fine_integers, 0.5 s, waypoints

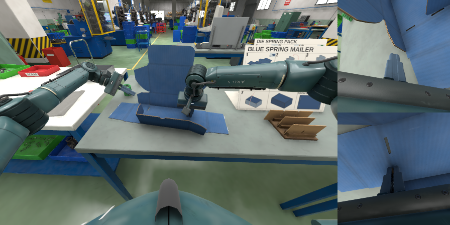R 510 -96 17, 25 -4 -97, 18 98 1, 3. L 632 190 57, 6 -81 -58, -60 44 -67, 0. Base. Head 0 40. Camera 112 0 363, 76 0 -65, 0 -100 0
50994,-9616,1689,2626,28746,-219,256,63171,19011,5729,8657,-24521,12866,0,0,0,0,2,7034

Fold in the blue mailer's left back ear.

51153,-9714,405,2582,28850,-165,0,57462,14168,4647,8644,-24628,12804,0,-11,3,1,12,7030
